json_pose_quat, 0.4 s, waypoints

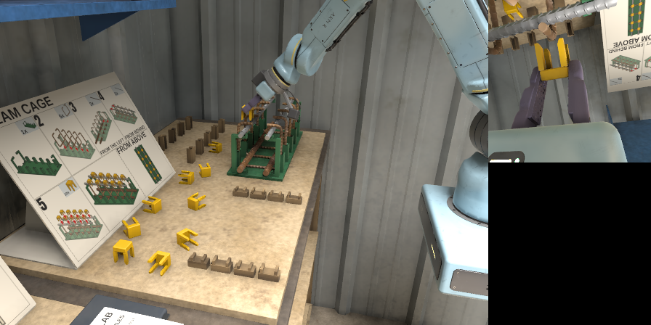R 627 -96 193, 70 2 -71, 2 100 4, 25. Base. Camera 376 880 468, 24 -89 -39, -97 -26 0
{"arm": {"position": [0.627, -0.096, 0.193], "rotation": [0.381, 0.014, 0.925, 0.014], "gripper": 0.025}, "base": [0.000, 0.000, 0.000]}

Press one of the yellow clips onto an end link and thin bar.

{"arm": {"position": [0.627, -0.098, 0.183], "rotation": [0.384, 0.009, 0.923, 0.018], "gripper": 0.000}}
